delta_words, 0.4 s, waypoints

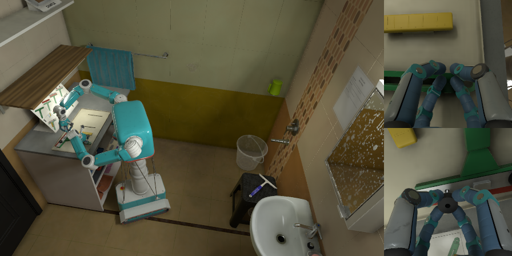R -948 1485 1490, 0 100 0, -93 0 -36, 20, tips 0 -17 122, 16 0 122, 0 17 122, -17 0 122. L -773 1504 1411, 8 82 57, 79 -40 46, 12, tips 0 13 123, 13 0 123, 0 -12 124, -14 0 123. Base. Camera 1541, 5 68 73, 100 -7 0

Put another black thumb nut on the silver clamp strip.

R down 17 tipaway 0 close 15t500510495i486500493m500486492r515500493 L down 4 near 1 tipaway 0 open 3t500500500i500500500m500497501r493500503 B500500500
